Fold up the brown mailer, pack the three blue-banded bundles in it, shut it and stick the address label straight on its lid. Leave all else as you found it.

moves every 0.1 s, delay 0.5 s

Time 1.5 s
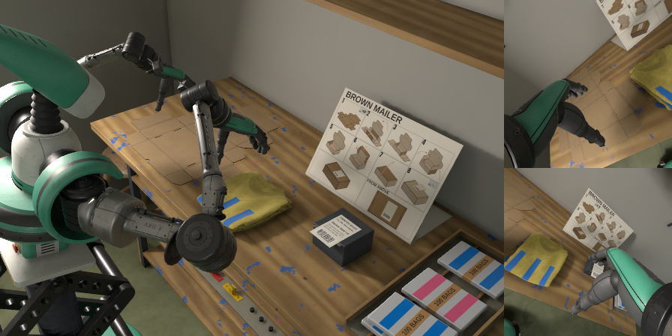C536 R496697532500600500583500556096t515488623i521606624m504606625r487607622l472604602e483688444 L448708620500600500418500443096t515512623i521394624m504394625r488393622l472396602e359697642

hold
B501503500
B502511501
B504523502
B505535504
L497501505 B507546505
B509556505
B510563505
B511567506
R499499501 B511569507
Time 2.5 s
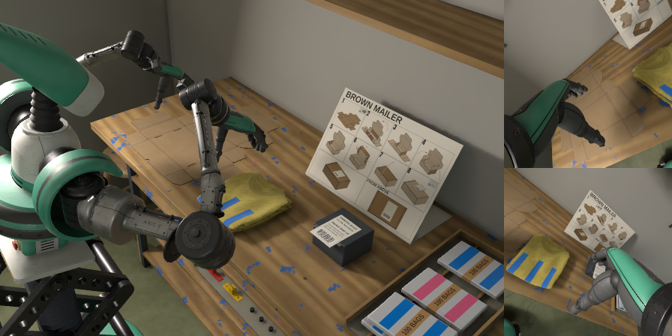C536 R494697537500600500583500556096t515488623i521606624m504606625r487607622l472604602e481688448 L446708625500600500418500442096t515512623i521394624m504394625r488393622l472396602e357697645

B512571507
B511570507
B510566506
B509559506
B508552505
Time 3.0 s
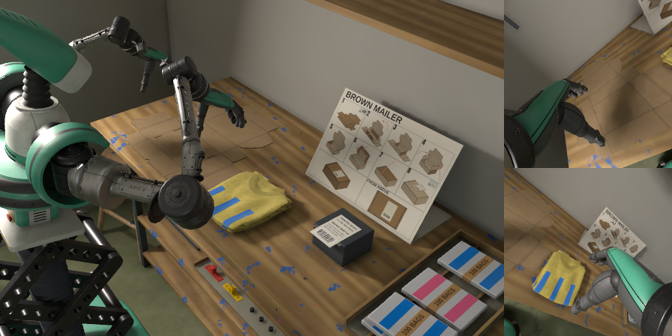C536 R480697567500600500581500558096t515488623i521606624m504606625r487607622l472604602e470688475 L430708654500600500420500441096t515512623i521394624m504394625r488393622l472396602e342697670

B507543504
B505532503
B504520502
hold
hold
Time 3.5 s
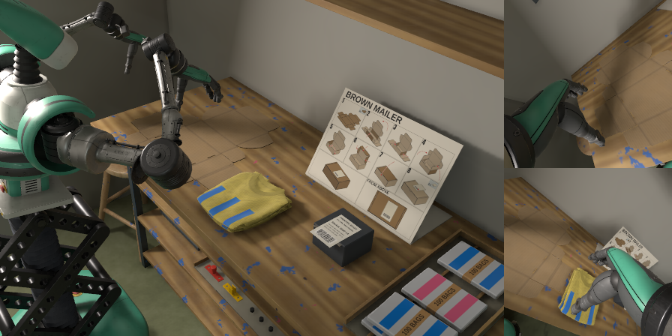C536 R464697600500600499580500560096t515488623i521606624m504606625r487607622l472604602e457688508 L412708686501600500421500439096t515512623i521394624m504394625r487393622l472396602e324697700

hold
hold
hold
hold
hold
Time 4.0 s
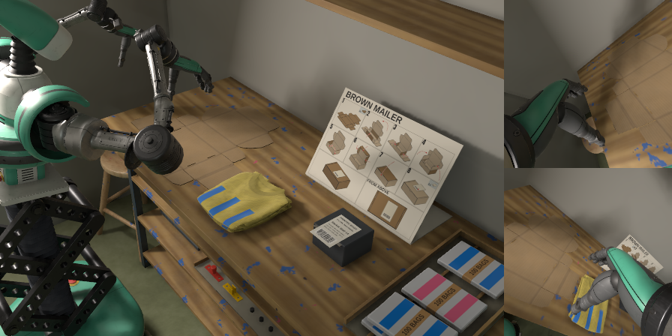C536 R458697612500600499580500560096t515488623i521606624m504606625r487607622l472604602e450688522 L405708697501600499421500438096t515512623i521394624m504394625r487393622l472396602e316697713

hold
hold
R499496499e501502503 L499495499e503503499
R498487500e502503508 L499487500e507505496
R499479500e501501512 L499479499500500499500e509502493
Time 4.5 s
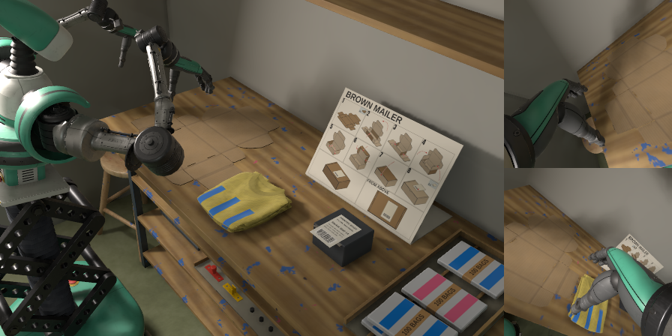C536 R458697611500600500580500560096t515488623i521606624m504606625r487607622l472604602e450688522 L406708697501600500421500438096t515512623i521394624m504394625r487393622l472396602e316697713

R499476499e499497512 L500476499e509498491
R500482499500500500500e499499511 L500481499e509500491
R501490500e500505512 L501490500500500501500e511506492
R502499501e501510510 L501500501e509511494
hold
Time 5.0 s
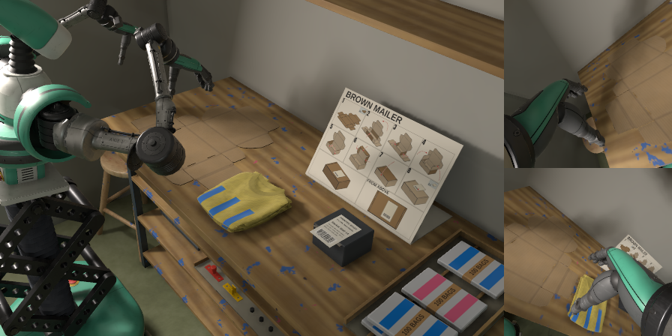C536 R458693611500600500580500560096t515488623i521606624m504606625r487607622l472604602e451689523 L406705696501600500421500438096t515512623i521394624m504394625r487393622l472396602e317698712

hold
R499499500500500500500
L499498499
hold
Li499500500m500507500r500502500
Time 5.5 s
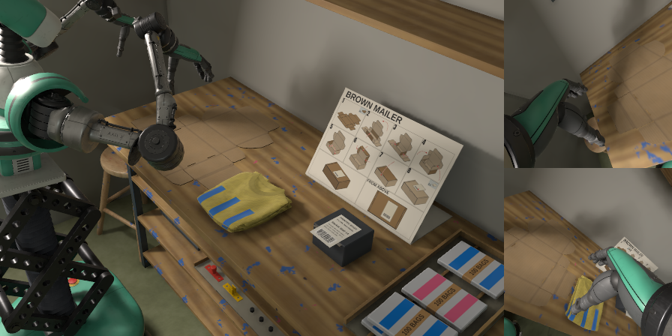C536 R459688611500600500580500561096t515488623i521606624m504606625r487607622l472604602e451690529 L406699696500600500421500438096t515512623i521394624m504394625r487393622l472396602e322699708

Li497500500m500533494r500520501l501508504
Li495500500m501555473r501552487l503537506
Li495500500m502550457r502562457l507561486
Lm502527461r502541447l506553460
Ll505526456
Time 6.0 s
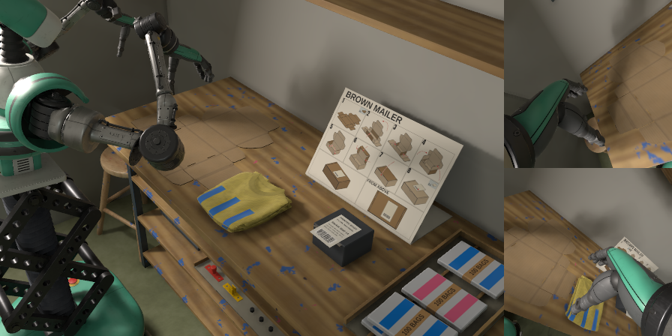C536 R459688611500600500580500561096t515488623i521606624m504606625r487607622l472604602e451690529 L406699696500600500421500438096t515512623i521394624m504394625r488393622l472396602e322700708

Lm500503492r501501488
Lm500501495r500500498
Lm500500496r500500498
Lr500499497l500500498
Lr500500498
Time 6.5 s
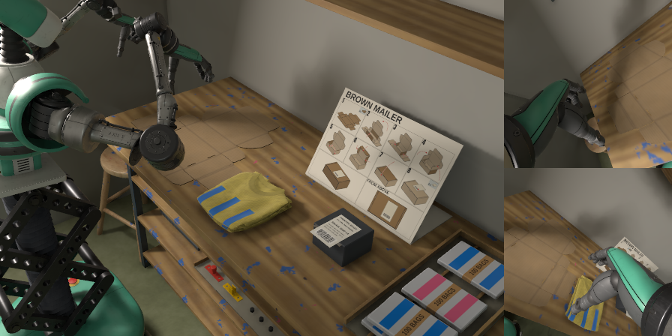C536 R459688611500600500580500561096t515488623i521606624m504606625r487607622l472604602e451690529 L406699696500600500421500438072t515512623i515395624m506456581r490460575l479461579e322700708

Lr500500498l500500498
Ri499500500m500496500
Ri497500500m500476497r500484501l500495502
Ri496500500m501450480r500456492l502471507 Ll500499499
Ri495500500m502446456r502438465l506442491
Rm502466457r503453448l507442463
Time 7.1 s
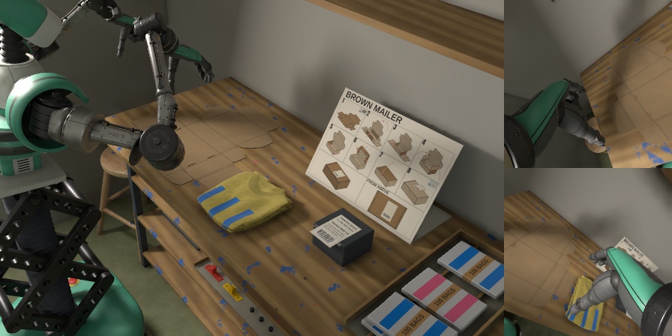C536 R459688611500600500580500561096t515488623i521606624m504606625r487607622l472604602e451690529 L406699696500600500421500438072t515512623i515395624m506456574r490460567l479462562e322700708

Rm501488474l505468455
Rl501493470
Rm500499495r500500495l500501487
Rr500501495
Rr500501496
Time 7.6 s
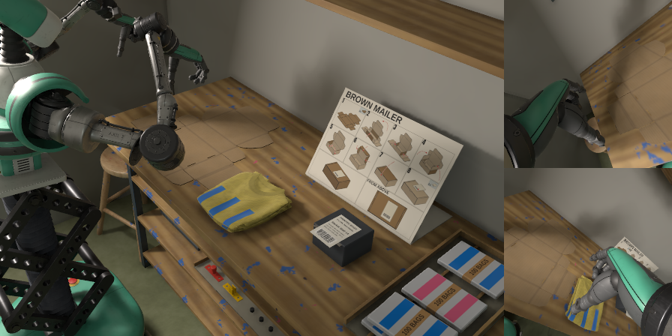C536 R459688611500600500580500561074t515488623i516605624m505549593r489549600l476556603e451690529 L406699696500600500421500438072t515512623i515395624m506456574r490460566l478461560e322700708

Rr500500498
Rr500500499
hold
hold
hold
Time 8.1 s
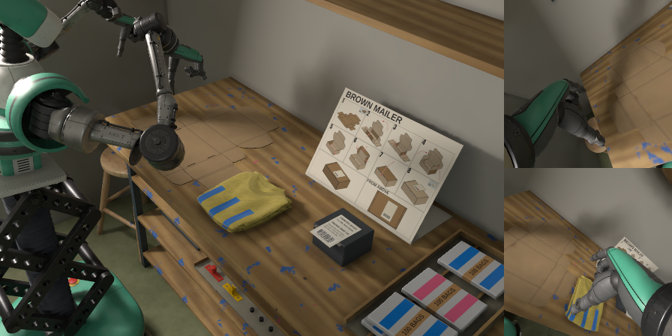C536 R459688611500600500580500561072t515488623i515605624m506544575r490540567l479539560e451690529 L406699696500600500421500438072t515512623i515395624m506456574r490460566l478461560e322700708

R510516507501492500500t500504501i500491502e495504487 L510512490500511500500e494498501
R521533514503484499500t500509502i500485502e491510478 L519525481500522500500e494503500
R528544518504480499500t500511501i500484497 L525534475500529500500
R529545518504479498500t500512500i500489492 L526534475500529500500
R528544519504479498500t500510496i500490485 L526534475500529499500e509522491
R527544519504479498500t500510490i501489486 L525533475499530499500
R527544519505479498500t500512483i501489491 L524534475499530499500
R528545518505479498500t500510486i501490497 L525533475500529500500
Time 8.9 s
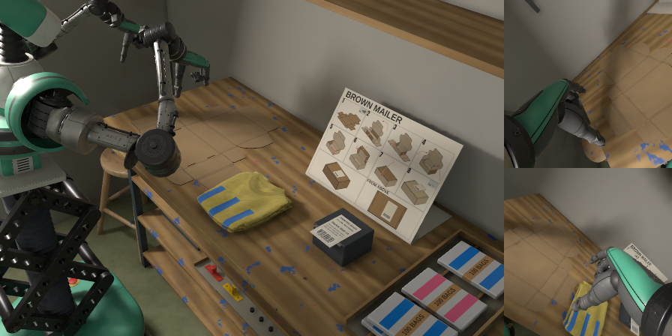C536 R464696614501600502571498571059t515494625i515593626m506543574r490540566l479539560e449692525 L410705692500600500411500454072t515512623i515395624m506456574r490460566l478461560e321700708

R528545519504479498500t501511491i501494499 L525534475500529500500
R528545519504479498500t500506499i500499500 L526533475500529499500
R528545519504479498500t500506498i501492497m500500498r500500499l500501498 L525533476500529499500
R527545519504480498500t500499500i500499500m501500500r500500501l500501500 L525533476500529499500
R527544519504480498500t501502499m500500501r500500501 L524533475500529500500
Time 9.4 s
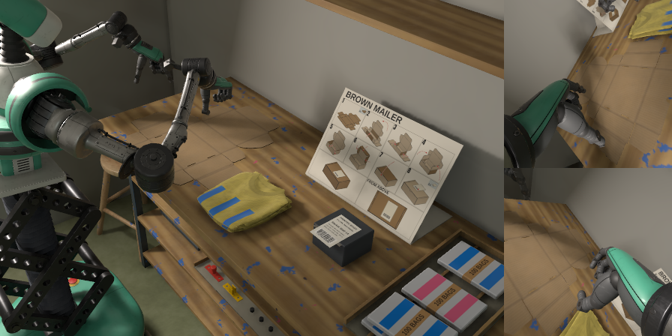C536 R477717624501600508541492591030t516513612i516574608m506543574r490540566l479539560e446700522 L423722679500600500400500503072t515512623i515395624m506456574r490460566l478461560e326709704

R526541518504481498500t501502500i500502501m500500501 L523531476500527500500
R517527512503487499500t501507498i501494498m500500498r500500498l500500498 L515520485500518499500
Rt500501500i500501500m500500499r500500499l500499500
R500500499t500500501m500500501
Rt500499501i499504501m500500501r500500501 L498498499
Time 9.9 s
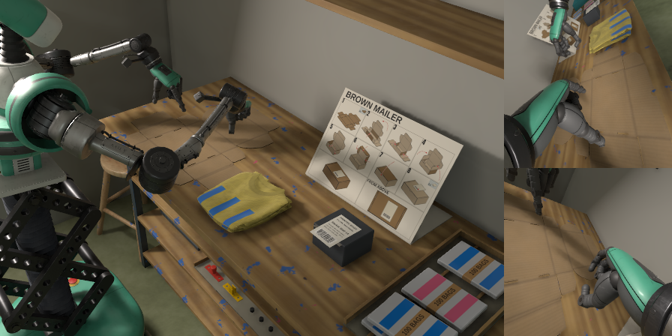C536 R491739634499599514506486599019t516521606i517567607m507543574r490540566l479539559e446710534 L436738667500600500414500551072t515512623i515395624m506456574r490460566l478461560e337715698

R499500499500500499500
hold
hold
R500499500
hold
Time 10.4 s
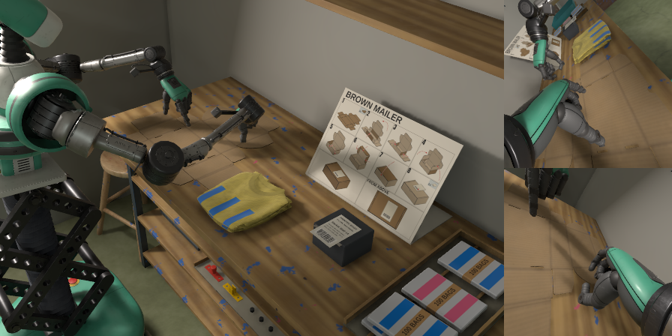C536 R497748638498598517491482598016t517525607i517569607m506543574r490540565l478539560e447713546 L441745662500600500426500568072t515512623i515395624m506456574r490460566l478461560e346717693

hold
hold
hold
hold
hold
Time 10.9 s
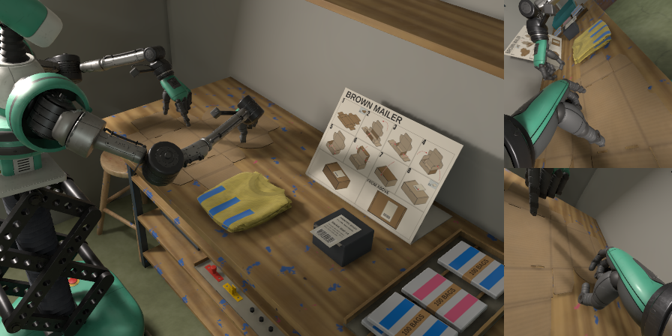C536 R497748638498598517491483598016t517525607i517569608m506543574r490540566l478538560e447713546 L441745662500600500426500567072t515512623i515395624m506456574r490460566l478461560e345717693

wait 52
L499520501
L499540502
L498551502
L499544501500499500500
L500535501
R499500501 L499525501
R495503507 L495513506
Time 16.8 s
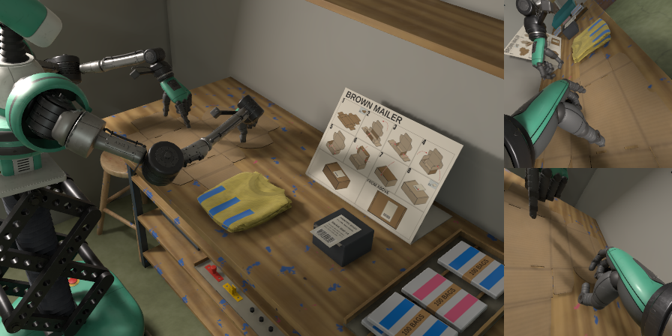C536 R497748638498598517491482598016t517525607i517569608m506543574r490540566l478538560e447713546 L441750662500600500426500567072t515512623i515395624m506456574r490460566l478461560e345718693

R489506513 L491505511
R486507517 L487502516
R486507517 L486502518
R492504512 L486502518
R497502505 L487502517
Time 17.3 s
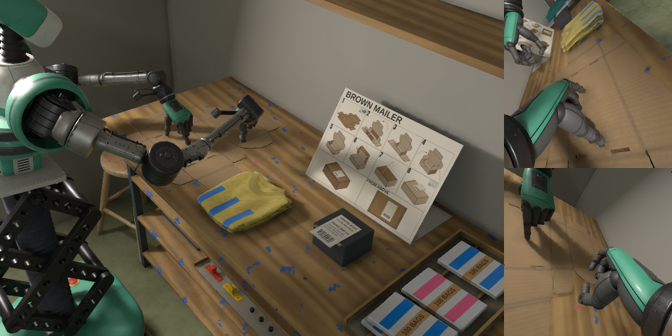C536 R497748638498598517491483598016t517525607i517569608m506543574r490540566l478538560e447713546 L441768663500600500426500567072t515512623i515394624m506456574r490460566l478461560e342724689

L491502511t500502499
Li501502501
Lt500503499
hold
hold
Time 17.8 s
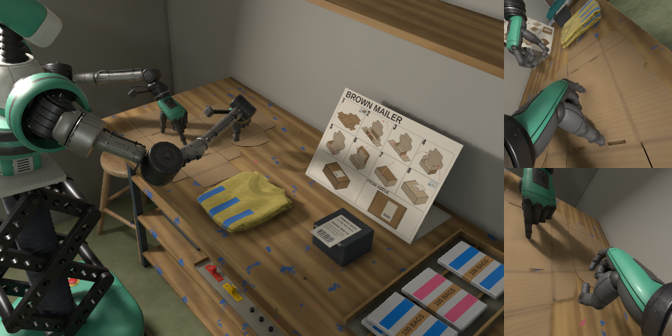C536 R492751645498598517491483598016t517525607i517569608m506543574r490540566l478538560e446716549 L435768670500600501426500567071t515511623i515393623m506456574r490460566l478461560e337724692

L498505502
R499500500 L497508502
R499506499500501500500 L496508505
R498513497500502500500 L494508508i500503501
R498518496499502500500 L492508510i500503501
R498517496500502500500 L492508511t501501499
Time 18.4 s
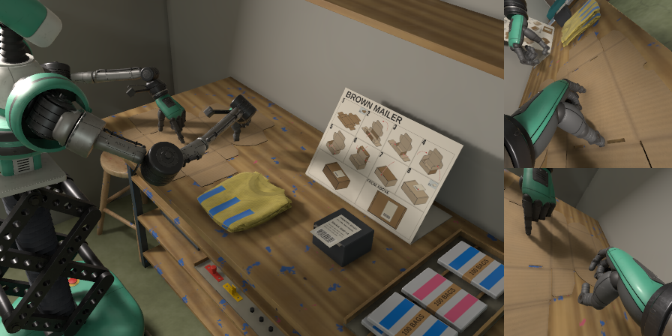C536 R492751645498598517491483598016t517525607i517569608m506543574r490540566l478538560e446716549 L434768672500600500425500567072t515512623i516394624m506456574r490460566l478461560e335724693

R498511498 Li499505502
R499505500500501500500 Li499506502
L497507503i499507502
Lt501501500
Li500506502
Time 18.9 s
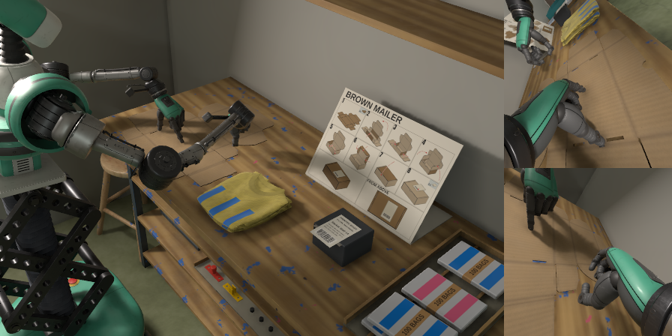C536 R491756643499599517493483598016t517525607i517569608m506543574r490540566l478538560e445717547 L432769674500600501426500567074t515513623i516392623m506456574r490460566l478461560e334724693

Lt502499501
hold
R500500502
Lt502497501
hold
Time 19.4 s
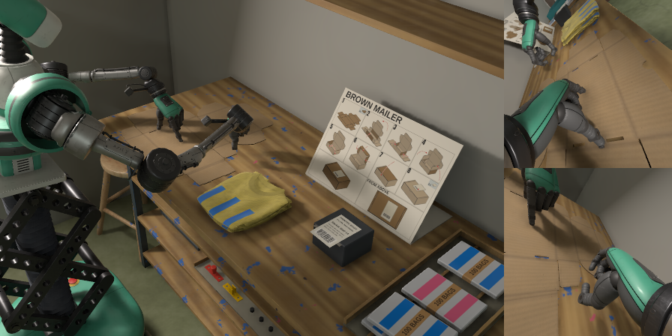C536 R491758643499598517494483598016t517525607i517569608m506543574r490540566l478538560e444719546 L432769675501600500426500567073t515514622i515394624m506456574r490460566l478461560e333724694

hold
Lt502497501
hold
R501511500 Lt502498500
R501531498e496507501 Lt502499500
R499542498e494510503 Lt501501500
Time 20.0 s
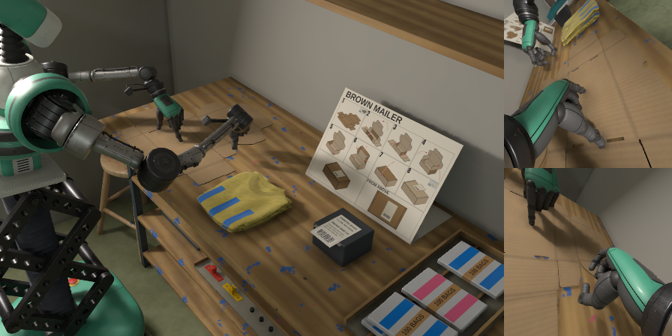C536 R491758643499598517494483598016t517525607i517569608m506543574r490540566l478538560e444719546 L432769675501600500426501567073t515514622i515395624m506456574r490460566l478461560e333724694

R499535500500501500500 L497507503t501502499
R499519502 Lt501502499
hold
R497507503
R495506507
R493506511t501498501
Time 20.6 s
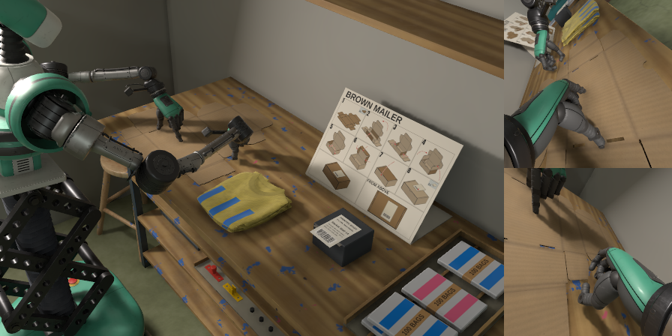C536 R491770642499598517494483598016t517525607i517569608m506543574r490540566l478538560e443721547 L432769675501600500426501567073t515514621i515395624m506456574r490460566l478461560e332724694

R491506513t501498502
R492506510 L498507503
R494506506t502499502
R496506504
Rt504499502 Li501503501
